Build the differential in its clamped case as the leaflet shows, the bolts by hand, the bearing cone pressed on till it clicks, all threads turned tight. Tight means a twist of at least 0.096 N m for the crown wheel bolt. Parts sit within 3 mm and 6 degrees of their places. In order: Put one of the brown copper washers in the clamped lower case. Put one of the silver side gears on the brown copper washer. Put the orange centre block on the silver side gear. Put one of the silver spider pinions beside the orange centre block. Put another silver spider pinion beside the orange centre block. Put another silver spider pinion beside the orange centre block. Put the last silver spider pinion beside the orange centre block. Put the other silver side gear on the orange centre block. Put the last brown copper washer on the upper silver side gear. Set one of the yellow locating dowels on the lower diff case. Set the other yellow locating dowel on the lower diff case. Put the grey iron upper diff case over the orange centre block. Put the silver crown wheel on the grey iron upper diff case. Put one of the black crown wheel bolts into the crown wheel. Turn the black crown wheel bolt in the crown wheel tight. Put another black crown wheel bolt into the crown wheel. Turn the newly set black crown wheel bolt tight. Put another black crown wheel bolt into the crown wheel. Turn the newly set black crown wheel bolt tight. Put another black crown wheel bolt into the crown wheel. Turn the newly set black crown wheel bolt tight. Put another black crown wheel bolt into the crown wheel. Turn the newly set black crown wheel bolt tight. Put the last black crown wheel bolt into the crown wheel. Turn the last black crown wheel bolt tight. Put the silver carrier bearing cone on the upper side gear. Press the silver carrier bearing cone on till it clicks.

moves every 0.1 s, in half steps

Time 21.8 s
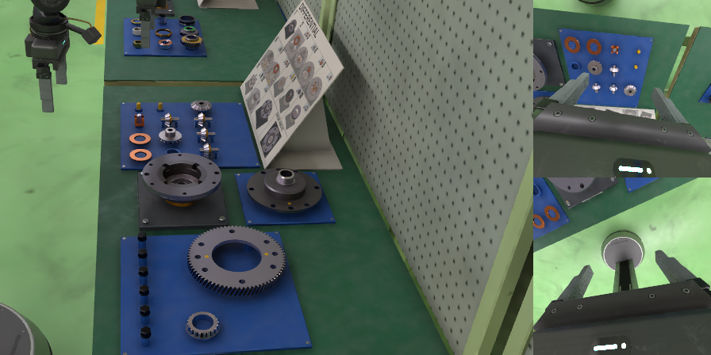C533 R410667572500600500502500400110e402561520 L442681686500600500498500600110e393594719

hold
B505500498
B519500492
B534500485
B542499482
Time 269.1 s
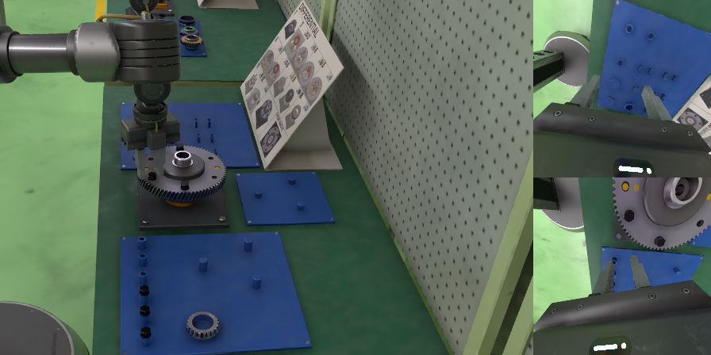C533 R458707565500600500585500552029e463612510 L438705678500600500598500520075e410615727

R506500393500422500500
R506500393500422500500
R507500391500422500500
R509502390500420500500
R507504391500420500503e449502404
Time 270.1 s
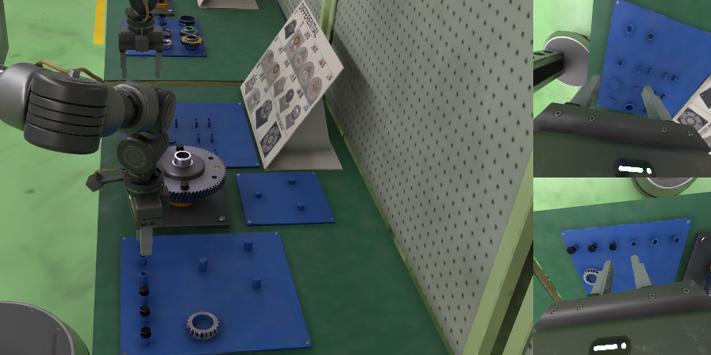C533 R462715514500600500464500593032e442617464 L438705679500600500598500520075e410615727

R502566463500440500500e487550479
R501550477499458499500e493538490
R501526489499476499500
R500508497
hold
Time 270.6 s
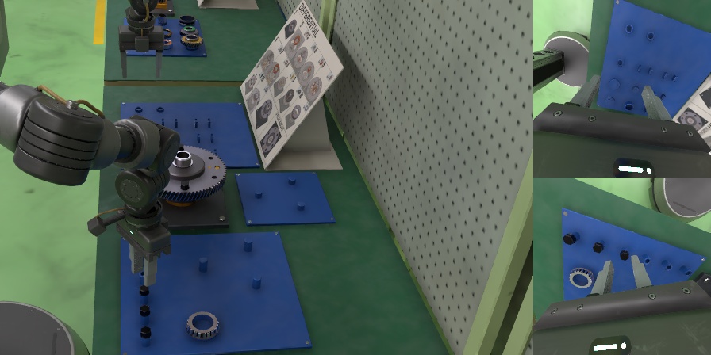C533 R462726509500600500436500577032e441625461 L438705678500600500598500520075e410614727

hold
hold
R501514504
R500530508500502500500
R500540508
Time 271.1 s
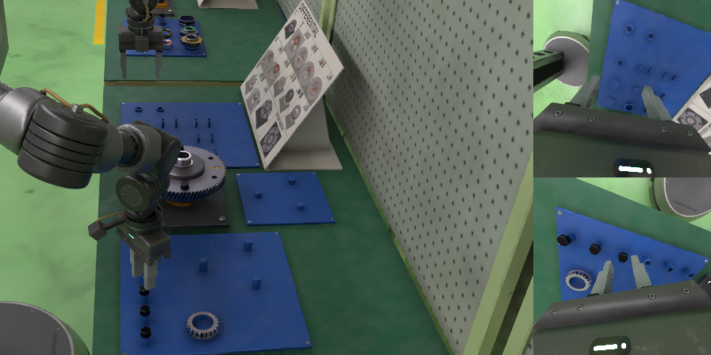C533 R462730510500600500436500577032e442627463 L438705678500600500598500520075e410615727

R500538503
R500530500
R500520500
R499510501
hold
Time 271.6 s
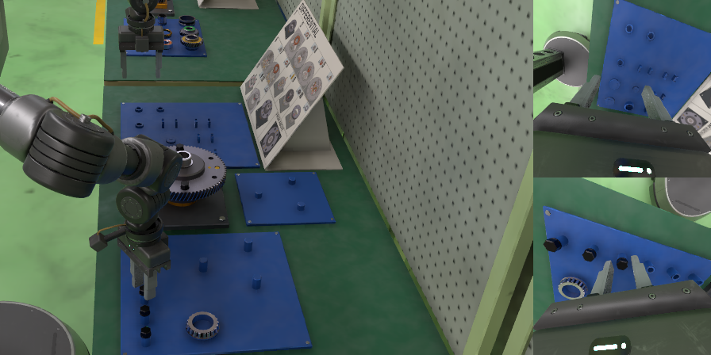C533 R462736510500600500436500577032e443631464 L438705678500600500598500520075e410615727

hold
R500500500500500500468
hold
hold
hold
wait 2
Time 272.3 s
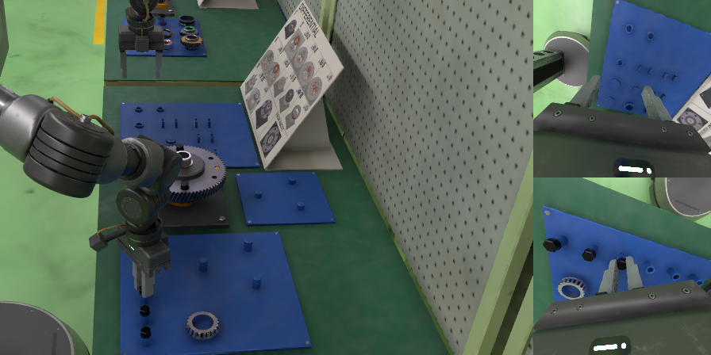C533 R462736510500600500436500577016e443631464 L438705678500600500598500520075e410615727

R500480500
R500460500
R500438500
R500424500e488452487
R500398500e484436485
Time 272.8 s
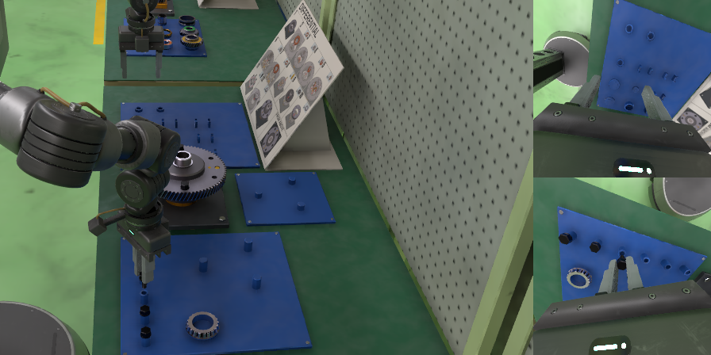C533 R462724510500600500436500577016e441624462 L438705678500600500598500520075e410615727

R501382507500498500500e484432491
R507392534500484500500e505432517
R516420566499466501500e534444550
R527456602499448501500e563460588
R534484625499438501500
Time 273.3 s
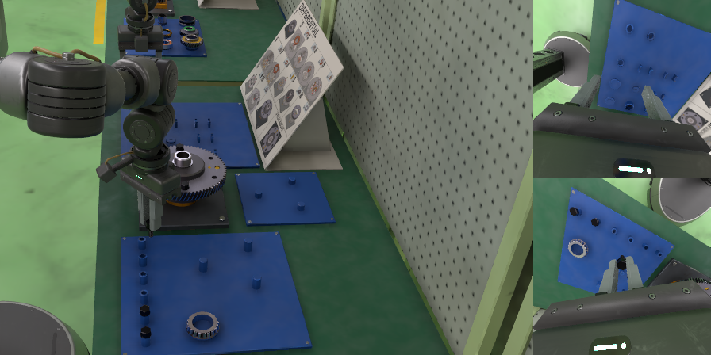C533 R465702522501600500422501562016e445609470 L438705678500600500598500520075e410614727

R537500634499434501500
R534500634500434500500
R532500632503434500500
R532500632503432500500e540492625
R535500632501432499500
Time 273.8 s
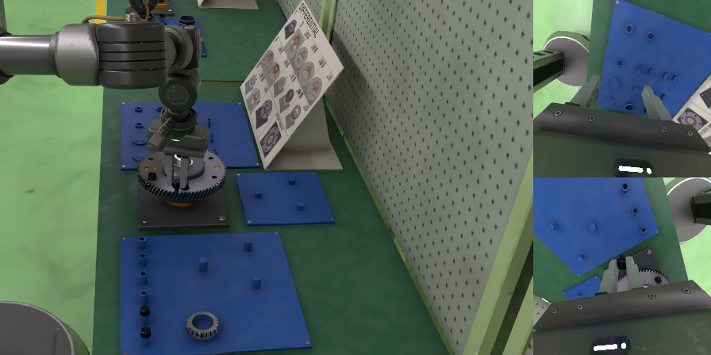C533 R474702556499600500400499507016e461608502 L438705678500600500598500520075e410614727

R534498631501434499500
R534500634500434500500
R534500631500434500500
R533500624501436499500
R530500618501440499500
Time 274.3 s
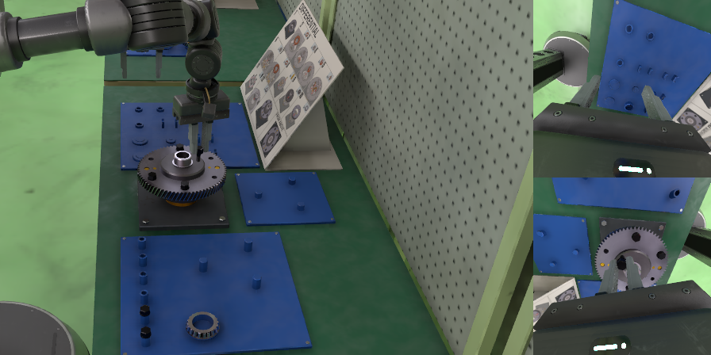C533 R482702590499600499413499451016e463607537 L438705679500600500598500520075e410614727

R526500601501448499500
R521502583501456499500
R518510559501468499500
R512524540500478497500
R507540520
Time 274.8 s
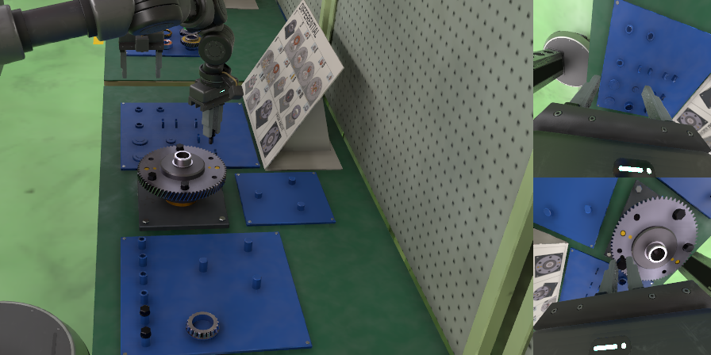C533 R487704609500600500435500424016e458611559 L438705679500600500598500520075e410614727

R501550507500496500500
R500544500
R500530500
hold
R500504497
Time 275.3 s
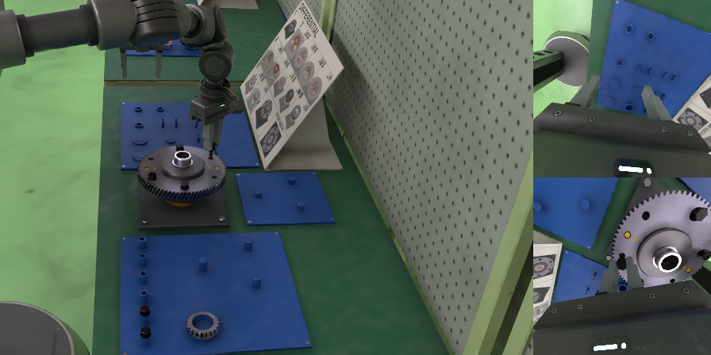C533 R488713610500600500437500423016e458617562 L438705679500600500598500520075e410614727

hold
hold
hold
hold
R499502501
R499510501
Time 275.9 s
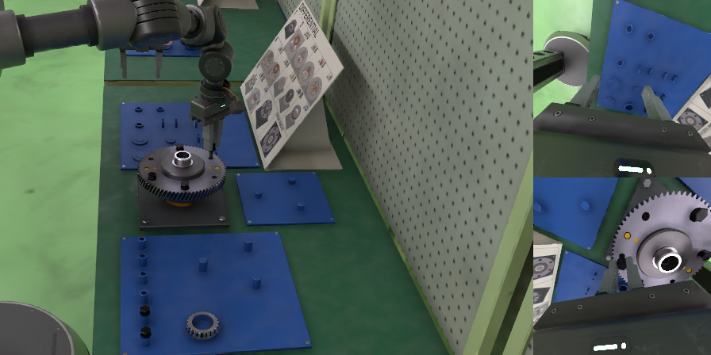C533 R488713610500600500437500423016e458617562 L438705679500600500598500520075e410614727

R500520500
R501526499
R500526500
R500516500
hold
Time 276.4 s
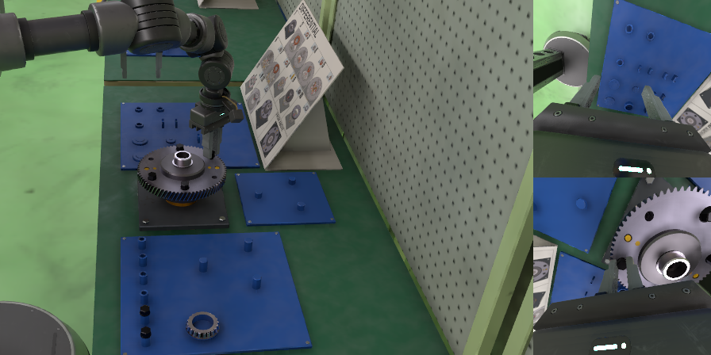C533 R488719610500600500437499423016e458621563 L438705679500600500598500520075e410614727

hold
hold
R500502500501550499504
R500502500501600499500
R500502500500626500500
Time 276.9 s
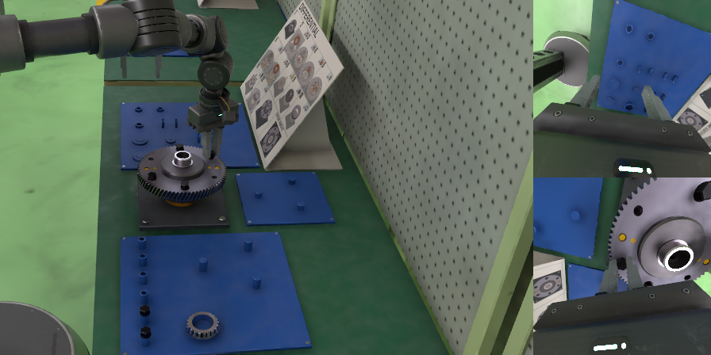C533 R488719610500600500415500447016e459623562 L438705679500600500598500520075e410614727

R500502500500628500500
R500502500500628500500
R500502500500628500500e500518494
R500502500500628500500e501506499
R500502500499628499500e500504503
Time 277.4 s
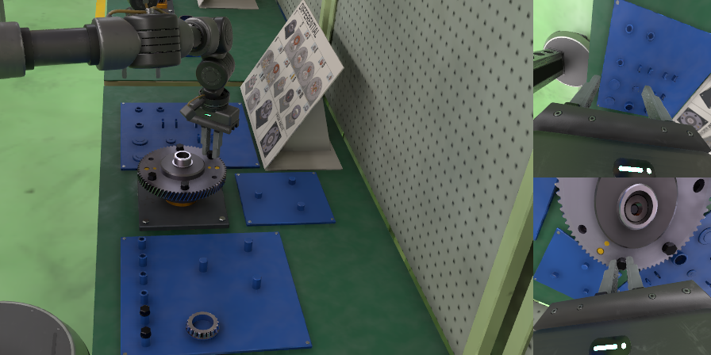C533 R487719610500600500415500553016e460629560 L438705678500600500598500520075e410615727

R500502500499630499500e500502503
R500502500500630500500e500500500
R501502499500628500500e500502500
R501502499500628500500e501498501
R501502499500628500500
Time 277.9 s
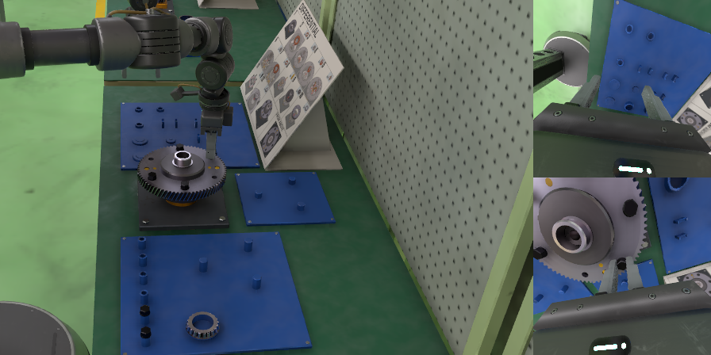C533 R487719610500600500512500599016e460629560 L438705679500600500598500520075e410614727

R501502499500628500500e499504499
R501502499500628500500e497496500
R501502499500628500500e500492503
R501502499500628500500e499502499
R501502499500626500500e503504500
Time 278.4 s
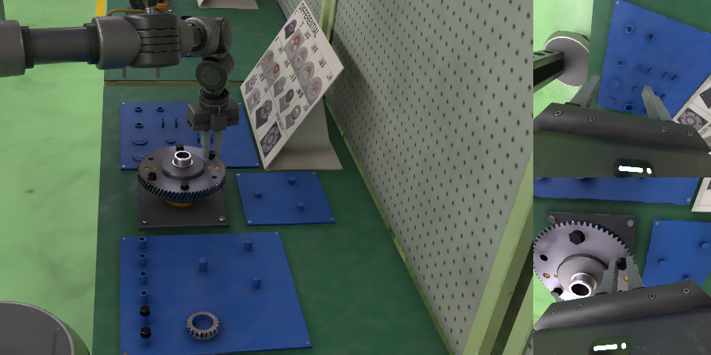C533 R487719610500600500595500531016e459629560 L438705679500600500598500520075e410614727

R501502499500626500500e499504499
R500502497500628500500e500498500
R500502497500628500500e500498500
R500502497500624500500e499500499
R499502499500604500500e501504499
